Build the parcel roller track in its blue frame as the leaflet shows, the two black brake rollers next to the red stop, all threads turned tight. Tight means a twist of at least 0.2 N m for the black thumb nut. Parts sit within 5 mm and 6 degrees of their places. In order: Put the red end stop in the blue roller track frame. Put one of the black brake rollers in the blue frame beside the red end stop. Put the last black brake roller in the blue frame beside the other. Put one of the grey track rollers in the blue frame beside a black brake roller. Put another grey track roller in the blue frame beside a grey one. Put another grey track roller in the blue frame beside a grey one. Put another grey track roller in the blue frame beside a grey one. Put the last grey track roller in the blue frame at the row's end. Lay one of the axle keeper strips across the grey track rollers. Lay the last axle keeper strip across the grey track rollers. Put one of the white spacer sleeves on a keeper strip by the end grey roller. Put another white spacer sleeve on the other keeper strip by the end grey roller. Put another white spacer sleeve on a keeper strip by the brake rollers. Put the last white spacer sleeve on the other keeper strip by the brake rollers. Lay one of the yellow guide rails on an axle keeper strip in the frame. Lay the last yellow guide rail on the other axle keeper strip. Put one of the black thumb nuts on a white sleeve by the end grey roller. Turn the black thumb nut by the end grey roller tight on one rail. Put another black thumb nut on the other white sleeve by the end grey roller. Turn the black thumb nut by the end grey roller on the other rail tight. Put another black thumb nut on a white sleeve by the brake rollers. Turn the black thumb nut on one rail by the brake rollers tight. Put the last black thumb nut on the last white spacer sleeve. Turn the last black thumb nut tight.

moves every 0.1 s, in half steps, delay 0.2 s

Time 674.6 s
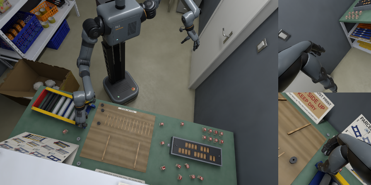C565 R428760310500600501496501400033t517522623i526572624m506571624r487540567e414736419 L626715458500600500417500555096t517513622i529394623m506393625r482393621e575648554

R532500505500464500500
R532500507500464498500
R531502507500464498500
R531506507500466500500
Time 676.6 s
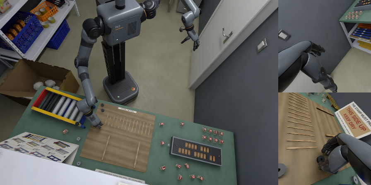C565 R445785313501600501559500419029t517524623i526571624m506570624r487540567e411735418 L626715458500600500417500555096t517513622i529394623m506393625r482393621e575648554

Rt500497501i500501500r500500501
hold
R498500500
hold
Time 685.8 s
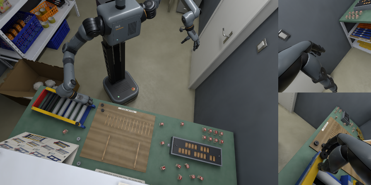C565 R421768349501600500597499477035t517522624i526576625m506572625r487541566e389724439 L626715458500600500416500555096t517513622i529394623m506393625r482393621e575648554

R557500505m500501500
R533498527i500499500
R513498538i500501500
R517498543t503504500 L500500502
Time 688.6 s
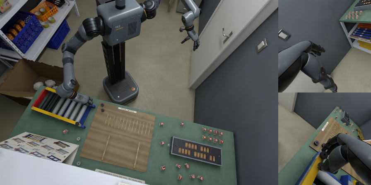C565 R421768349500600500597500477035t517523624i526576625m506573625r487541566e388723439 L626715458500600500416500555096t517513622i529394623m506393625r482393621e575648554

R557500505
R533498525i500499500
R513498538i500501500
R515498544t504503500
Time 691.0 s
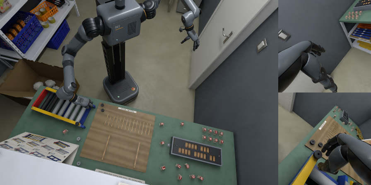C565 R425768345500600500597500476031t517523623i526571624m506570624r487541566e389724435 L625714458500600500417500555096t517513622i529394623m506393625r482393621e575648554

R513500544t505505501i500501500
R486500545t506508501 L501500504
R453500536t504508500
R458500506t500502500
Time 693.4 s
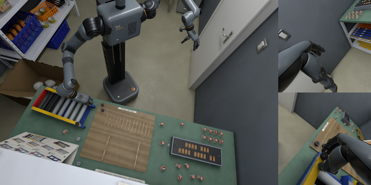C565 R422768350501600500597499477035t517522623i526574625m506574625r487541566e388722440 L626715458500600500416500555096t517513622i529394623m506393625r482393621e575648554

R554500493i499493499m500501500
R549498515i500497500m500502500
R520498532i500500501
R512500542
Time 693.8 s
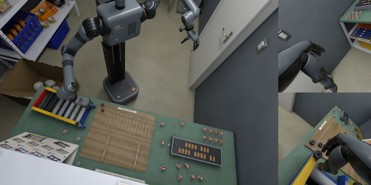C565 R425768345500600500597500476032t517522623i526571624m506570624r487541566e389723435 L625714458500600500417500555096t517513622i529394623m506393625r482393621e575648554

R513500544t505505500i500501500
R484498545t505508500
R454500538t504509500
R458502506t501502500
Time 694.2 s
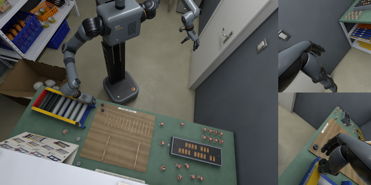C565 R428768352500600499597500476038t515517624i526571625m506572624r487541566e388723442 L625714457500600500417500555096t517513622i529394623m506393625r482393621e575648554

R483502471t499499500
R491500455m500498500
R486502452m500495499
R479502456m500493499
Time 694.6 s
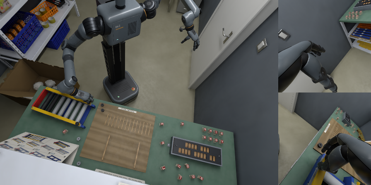C565 R423768355500600500597499477034t518523624i526571625m506576625r487541566e387722444 L626715458500600500417500555096t517513622i529394623m506393625r482393621e575648554

R480500460
R516500473i499493499m500499500
R556500493i499492499m500501500
R549500517i500497500e513514511 L500500500
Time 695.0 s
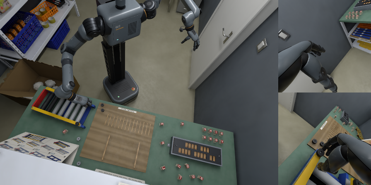C565 R420768346500600500597499477035t517522624i526577625m506570624r487541566e387722436 L626715458500600500416500555096t517513622i529394623m506393625r482393621e575648554

R521498534i500501500
R512498542
R515500537t505505500i500501500
R496502517t507508500
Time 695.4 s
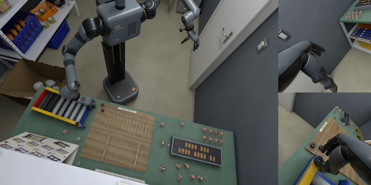C565 R427768347500600499597500476036t513518624i526570625m506571624r487541566e389724438 L626715457500600500417500555096t517513622i529394623m506393625r482393621e575648554

R476502495t506510499 L503502503
R476500487
R487502491t499500500
R493502498 L497498497
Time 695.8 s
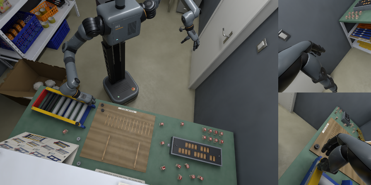C565 R426768351500600499597500476032t518523624i526572625m506571624r487541566e388723441 L626715458500600500417500555096t517513622i529394623m506393625r482393621e575648554

hold
Rt499499500
hold
Rt500503500i500498500m500497500
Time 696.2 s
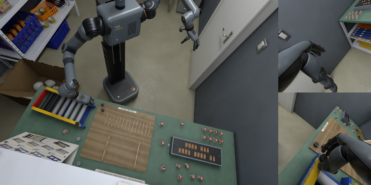C565 R424769350500600500597500476032t517523624i526571625m506571624r487541566e388723440 L625715458500600500417500555096t517513622i529394623m506393625r482393621e575648554

Rt500508500i499492500m500492500
Rt500506500i499493500m500494500
Rt501510498i500495499m500495499r500500499
Rt502523492i499491497m500491496r500500497
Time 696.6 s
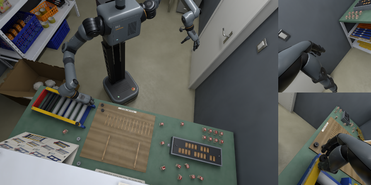C565 R425769350500600500597500476026t517525624i526569625m506568625r487541566e388723440 L626715458500600500417500555096t517513622i529394623m506393625r482393621e575648554

Rt504536484i499484494m500484492
R502498500500502500500t505537482i499483493m500483491r500500497
R502498500500516500500t505537482i498481493m500481491r500500497
R504498499500530500500m500480491
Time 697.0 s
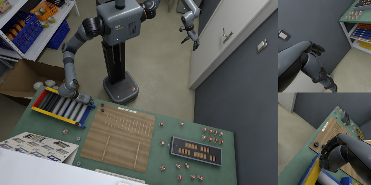C565 R424769350500600500597500476017t516531623i525564624m506565624r487541564e388723441 L625715458500600500417500555096t517513622i529394623m506393625r482393621e575648554

R504496499500538500500t506537482r500500497
R504498499498540500500
R503498497498540500500r500501497
R503496497500538500500
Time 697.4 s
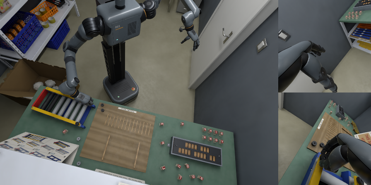C565 R424769350500600500591500459016t515531623i525563624m506565624r487541561e390725445 L625715458500600500417500555096t517513622i529394623m506393625r482393621e575648554

R503496497500538500500
R503498497498540500500r500501498
R503496497498540500500
R503496495498540500500
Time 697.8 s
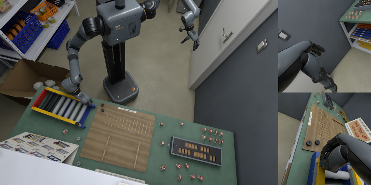C565 R424769350500600500576500435016t515531623i525563624m506564624r487542558e393727452 L625715458500600500417500555096t517513622i529394623m506393625r482393621e575648554

R501496494498540500500
R501496494498540500500t510538482i499484494e542524519
R498496492498540500500
R498496492498540500500t508536483i499488495m500481491
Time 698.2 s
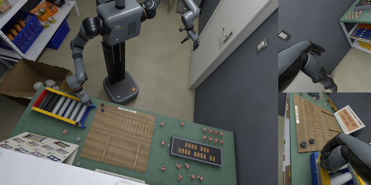C565 R425769351500600500554500416015t515531623i525561623m506565624r486542556e399731457 L626715458500600500417500555096t517513622i529394623m506393625r482393621e575648554

R496496493498540500500
R497496495500540500500t507534484m500482491e531512507
R497496495500540500500i499489496e515506504
R497496495498540500500t507533485e507504502
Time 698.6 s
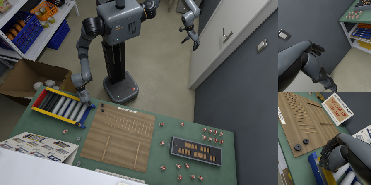C565 R425769350500600500528500404015t516531623i525560623m506564624r486542556e408735461 L626715458500600500416500555096t517513622i529394623m506393625r482393621e575648554

R497496495498530500500e502502500
R497496497498520500500e498498499
R495496497499516502500
R495496497500516502500
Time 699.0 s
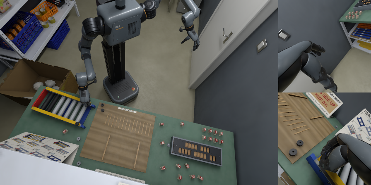C565 R426769350500600500503500400015t516531623i525560623m506565624r486542556e411736462 L626715458500600500417500555096t517513622i529394623m506393625r482393621e575648554

R495496497500514500500e507504496
R495496497500514500500e497500497
R495496497498516500500i499491496e493498496
R495496497499516502500
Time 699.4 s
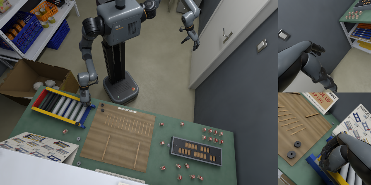C565 R426769350500600500493500400014t515531623i525559623m506565624r486542556e412737462 L626715458500600500417500555096t517513622i529394623m506393625r482393621e575648554

R493496498500514502500
R493496498500514500500e505504495
R493496498500516500500e499500496
R493496498499516502500t509534485m500481491e497498495
